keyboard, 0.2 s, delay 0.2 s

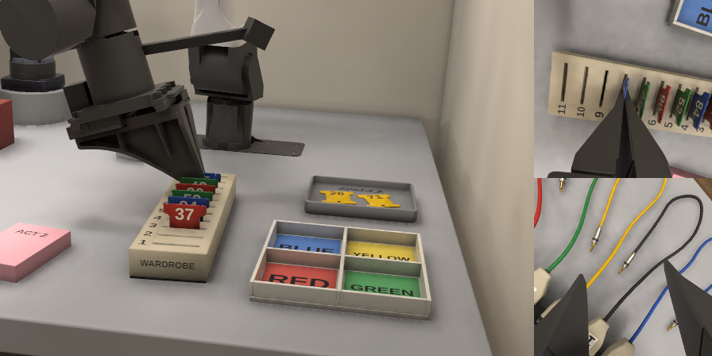R -690 130 739, 15 81 -56, -67 -34 -67, 75. L -55 199 626, 29 96 -3, -6 -1 -100, 1. Camera 984, 1 30 95, 100 -4 0

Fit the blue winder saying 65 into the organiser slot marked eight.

L> z13
